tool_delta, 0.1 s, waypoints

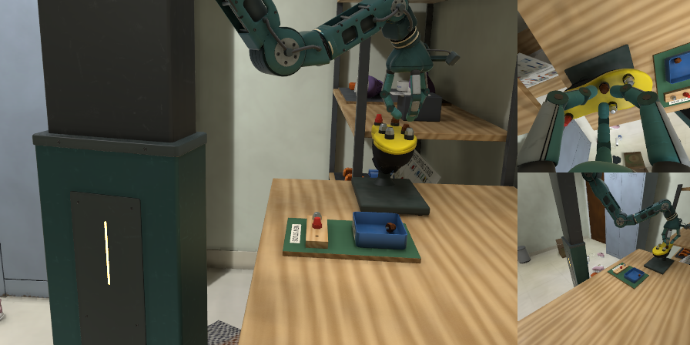R 335 174 1215, 5 100 2, -83 5 -56, 24, tips 0 -20 153, 18 10 153, -17 10 152. Base. Camera 1207, 0 25 97, 100 -1 0

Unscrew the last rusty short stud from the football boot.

R500501518500500500501t500501500i499500500m501499500 B500500500
